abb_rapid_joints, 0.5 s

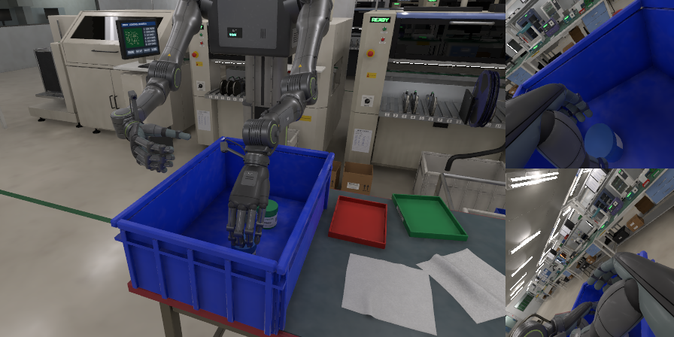R joints 52 0 33 99 -48 -8, 835 82 1080, -13 99 -6, 99 13 -3, 81, tips 18 6 148, 25 105 149, 5 105 149, -15 106 145, -33 108 129. L joints 48 11 42 5 -53 13, 870 275 889, 0 -1 -100, -99 -11 0, 75, tips 18 -10 148, 25 -102 149, 5 -103 149, -15 -104 145, -33 -106 130. Torso joints 883. Camera 1494 543 1402, -83 -32 -45, -36 93 0
T_ROB_R: MoveAbsJ [52.4,0.5,32.6,98.7,-47.8,-7.8], vmax, fine, tool0;
T_ROB_R: g_MoveTo 80.6;
T_ROB_R: Set_thumb [17.6,6.4,148.1];
T_ROB_R: Set_index [24.9,104.7,149.0];
T_ROB_R: Set_middle [4.8,104.9,149.1];
T_ROB_R: Set_ring [-14.8,105.8,144.7];
T_ROB_R: Set_little [-33.1,107.9,129.3];
T_ROB_L: MoveAbsJ [48.2,11.2,42.2,5.5,-52.7,13.2], vmax, fine, tool0;
T_ROB_L: g_MoveTo 74.7;
T_ROB_L: Set_thumb [17.9,-10.1,148.1];
T_ROB_L: Set_index [24.9,-101.9,149.0];
T_ROB_L: Set_middle [4.9,-103.3,149.1];
T_ROB_L: Set_ring [-14.8,-103.8,144.6];
T_ROB_L: Set_little [-33.1,-106.0,130.0];
Set_torso [882.5];

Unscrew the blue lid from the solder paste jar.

T_ROB_R: MoveAbsJ [52.3,0.5,32.7,98.7,-47.8,-7.7], vmax, fine, tool0;
T_ROB_R: g_MoveTo 80.2;
T_ROB_R: Set_thumb [17.9,7.0,147.9];
T_ROB_R: Set_middle [4.8,105.1,149.1];
T_ROB_R: Set_ring [-14.8,106.0,144.7];
T_ROB_L: MoveAbsJ [50.6,10.8,30.8,5.6,-43.6,12.9], vmax, fine, tool0;
T_ROB_L: g_MoveTo 75.5;
T_ROB_L: Set_thumb [17.9,-8.7,148.1];
T_ROB_L: Set_index [24.9,-102.8,149.0];
T_ROB_L: Set_middle [4.9,-101.9,149.1];
T_ROB_L: Set_ring [-14.8,-103.5,144.6];
T_ROB_L: Set_little [-33.1,-105.0,130.1];
